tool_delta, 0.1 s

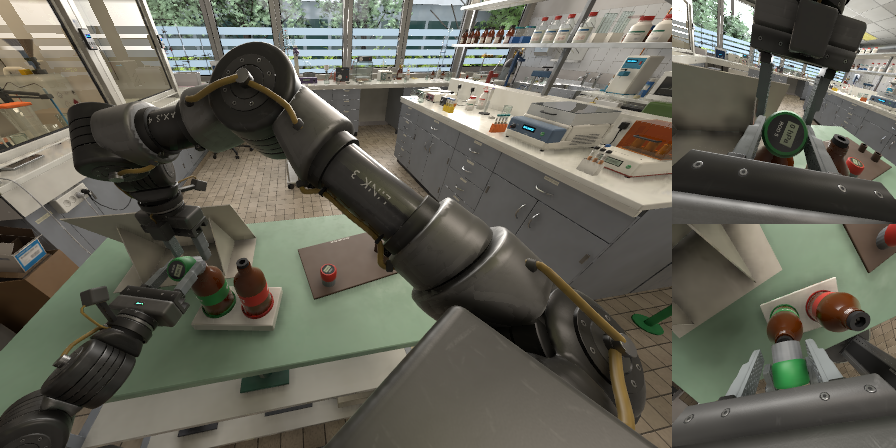R -333 373 363, -1 100 0, 99 1 -13, 59. L -336 384 330, 14 0 99, 99 0 -14, 51. Head -39 38. Camera 616, 0 62 78, 100 0 0

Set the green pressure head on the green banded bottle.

R500501472500500501504 L500500500500500500487
